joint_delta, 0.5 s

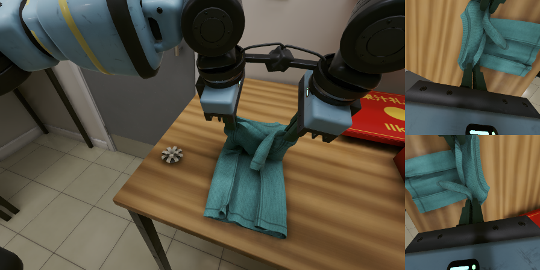R joints 153 26 -103 102 101 -73 -16, 537 -58 116, 30 14 -95, 95 1 30, 4. L joints 143 28 -90 103 93 -83 -14, 536 59 117, 30 -14 -94, -95 -1 -31, 5. Torso joints 301. Base. Head 17 41. Camera 227 25 349, 72 22 -66, 30 -95 0

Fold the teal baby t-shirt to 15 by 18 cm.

R492522531587447484576496 L510518501585474504567502 B500500500
